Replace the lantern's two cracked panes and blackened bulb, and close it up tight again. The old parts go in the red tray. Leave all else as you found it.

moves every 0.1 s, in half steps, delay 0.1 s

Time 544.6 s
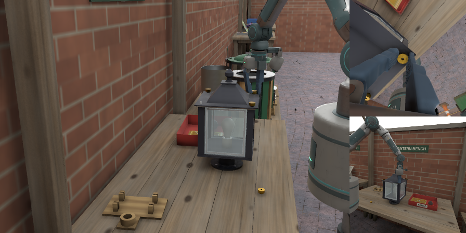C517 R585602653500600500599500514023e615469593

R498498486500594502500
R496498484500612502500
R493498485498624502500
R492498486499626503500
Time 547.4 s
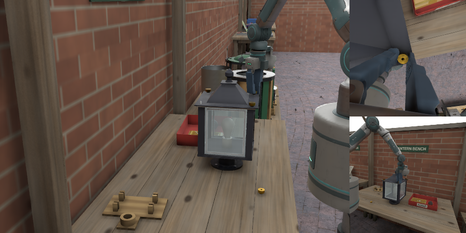C517 R584603654500600500574500568025e614470594

R500498494
R500498494499496501500
R498498499500472500500
R497498503500442500500
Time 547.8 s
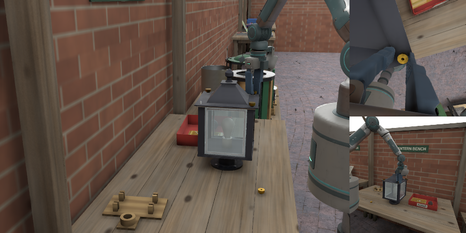C517 R584603654499600500570500571032e614470594

R494498506500410497500
R492500503500388497500
R487498500502376499500
R484498496500374500500
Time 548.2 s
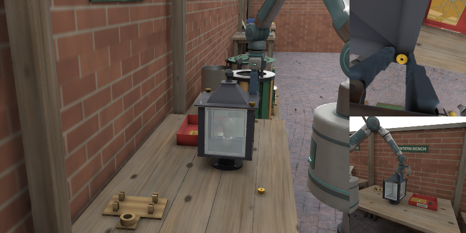C517 R582603656500600500516500599033e613471595

R486498493500376500500
R487498492500376500500
R489496489500376500500
R490496486500376500500
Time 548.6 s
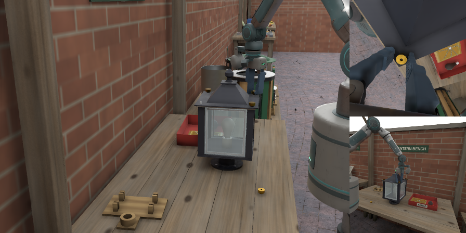C517 R579603655501600500427501568033e611471595

R495498483501376501500
R498498480501374502500
R502496480500374500500
R504496481500376498500
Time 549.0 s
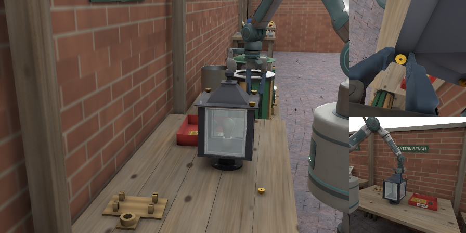C517 R578603652500600500400500498033e611470593

R506498483500376498500
R509498486500376500500
R514500485500376500500
R515498490500376500500
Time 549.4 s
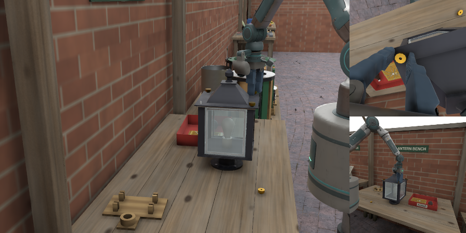C517 R580603649500600500445500416033e612469592

R517498493502376499500
R517498494502376499500
R518496499502374500500
R518498503500374498500
